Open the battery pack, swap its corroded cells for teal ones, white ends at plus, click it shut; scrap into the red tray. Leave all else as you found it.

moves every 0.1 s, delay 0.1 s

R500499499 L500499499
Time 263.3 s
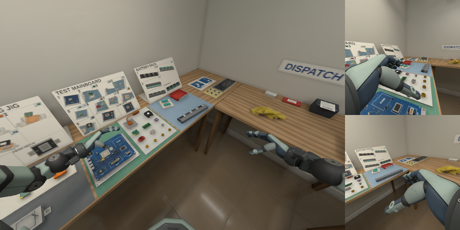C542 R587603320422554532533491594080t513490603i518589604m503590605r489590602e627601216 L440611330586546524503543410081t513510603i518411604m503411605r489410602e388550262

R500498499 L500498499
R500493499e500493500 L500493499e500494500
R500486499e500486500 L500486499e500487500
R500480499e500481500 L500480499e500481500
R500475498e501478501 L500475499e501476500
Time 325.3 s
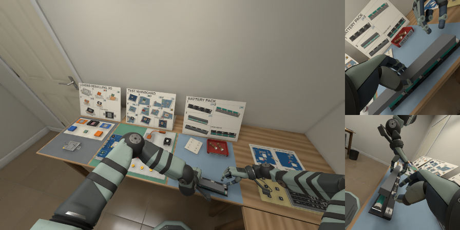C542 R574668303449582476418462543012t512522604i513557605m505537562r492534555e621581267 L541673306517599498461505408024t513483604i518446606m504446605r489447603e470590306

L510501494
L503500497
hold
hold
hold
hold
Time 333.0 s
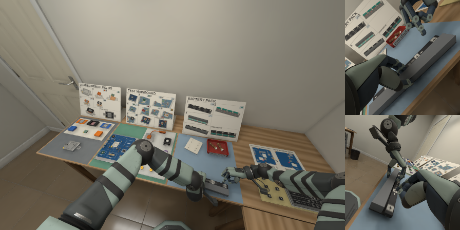C542 R573671304450583475417462542000t518537567i514540605m505537562r492534556e620583269 L546680305517599498463505407024t513482604i518445606m504446605r489447603e476594303

L499501499
hold
hold
Lt501509500i500491500m500492500r500491500
Lt501513500i499492500m501493499r501492500
Lt502514500r502492499
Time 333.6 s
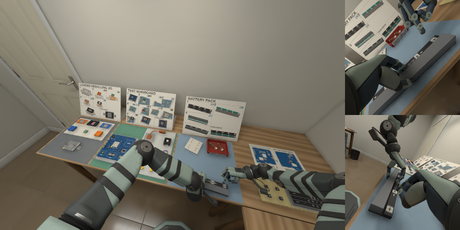C542 R573671304450583475417462542000t518537567i514540605m505537562r492534556e620584269 L546681305517599499463505407025t513482604i518445606m504445605r489446603e476595303

Lt501510500i500491500m501493499r502491500
Lt499500500m500491500r500491500
Lt498495500m499493501r499494500
Li500499500
Lt499496500m499500501
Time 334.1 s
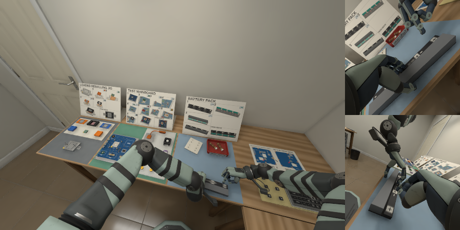C542 R573671304450583475417462542000t518537567i514540605m505537562r492534556e620584269 L546681305517599498463505407048t513493604i518432606m504433605r490432602e476595303

hold
hold
R505496497 L499489499t500503500i500496500m500496500r500496500e496499502
R513492494 L498478499t500507500i500493500m500492500r500493500
R521488491 L491469501t500510500i500490500m500489500r500490500
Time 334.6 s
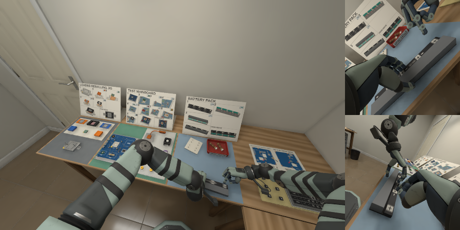C542 R575670303450583475417463542000t518537567i514540605m505537562r492534556e621583268 L546678305517599499463505407047t512490605i518431606m503431605r490430602e476595303

R528485489 L481464504t500511500i500490500m500490500r500490500
R533482488 L467468509
R534481488 L457477513t500504500
R530483489 L456482513e454484508
R525486490 L460485512
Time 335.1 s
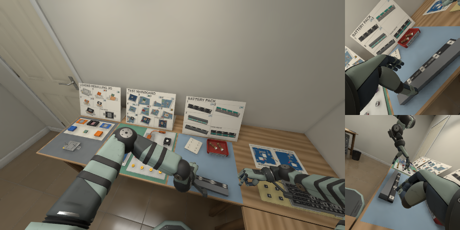C542 R592662298450583475417463542000t518537567i514540605m505537562r492534556e625578260 L531662310517599499463506407070t512502605i518420606m503419606r490419602e462584308

R518489492 L470489508
R511493494 L482493505
R505496496 L491496502
R501498498
hold
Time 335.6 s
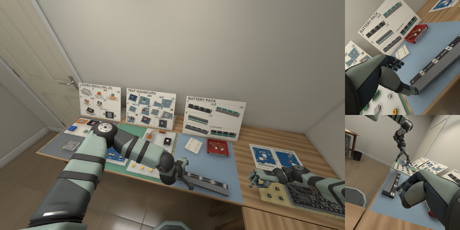C542 R600658295450583475417463542000t518537567i514540605m505537562r492534556e627576255 L520658314517599499463505407070t512502605i518420606m503419605r490419602e447578309

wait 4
R498498499
hold
hold
hold
Rt499500502i500503501m500500501
Rt499498515i499514503m500501510r500499504
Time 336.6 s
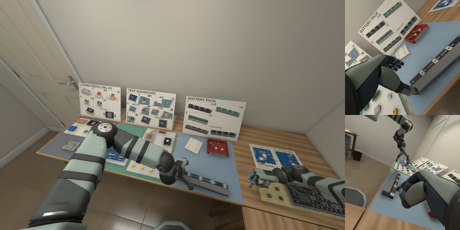C542 R599658295450583475417463542000t518537567i514540605m505537562r492534556e627576255 L520658313517599499463505407070t512502605i518420606m503419605r490419602e447578309

Rt497484532i500530503m499508526r499501520
Rt496464534i502539500m498531539r498522542
Rt496456522i503537497m498550533r497551542
Rt498467508i504525496m499546518r499552527
Rt499482500i502515497m500524504r500534508
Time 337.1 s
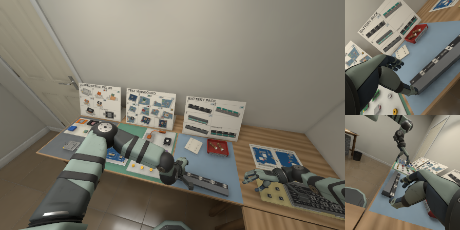C542 R599658295450583475417463542060t514502605i516578607m503571605r490562602e627576255 L520658313517599499463505407070t512502605i518420606m503419605r490419602e447578309

Rt499492499m500511499r500514499
Rr500508499
hold
hold
hold
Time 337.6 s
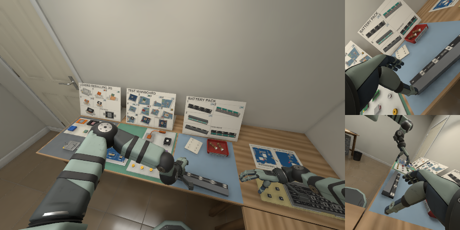C542 R599658295450583475417463542080t512490603i517589604m503590605r490589602e627576255 L520658313517599499463505407070t512502605i518420606m503419605r490419602e447578309

hold
hold
hold
hold
hold
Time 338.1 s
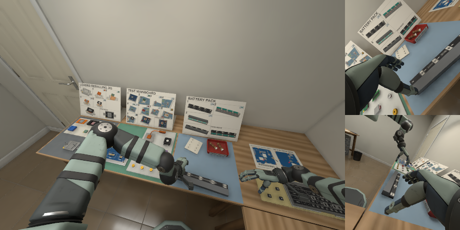C542 R599658295450583475417463542080t512490603i517589604m503590605r490590602e627576255 L520658313517599499463505407070t512502605i518420606m503419605r490419602e447578309

hold
hold
hold
hold
hold
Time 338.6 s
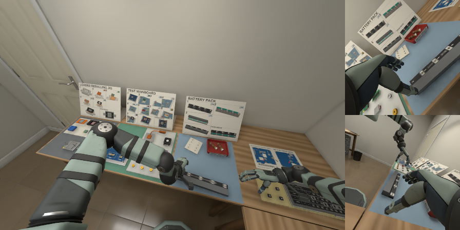C542 R599658295450583475417463542080t512490603i517589604m503590605r490590602e627576255 L520658313517599499463505407070t512502605i518420606m503419605r490419602e447578309

done
